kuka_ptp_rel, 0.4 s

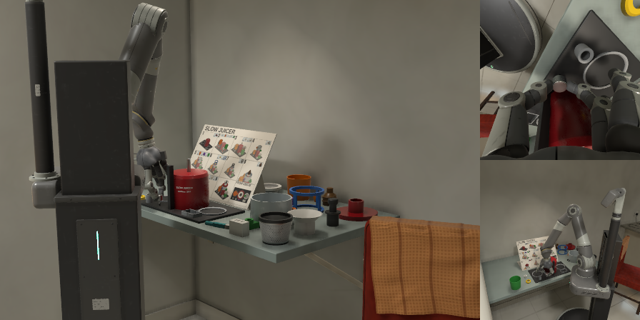R joints 57 24 47 140 -67 39 50, 395 -131 798, 0 -19 -98, 93 -36 7, 22, tips 0 -24 175, 30 96 176, 0 21 177, -30 96 176. Torso joints 673. Base. Camera -1870 -289 1317, 98 -6 -17, -6 -100 -1

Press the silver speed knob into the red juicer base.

PTP_REL {A1 -2.05, A2 1.78, A3 -2.43, A4 -0.13, A5 -2.99, A6 -0.95, A7 3.11}
GRIP(7.3)
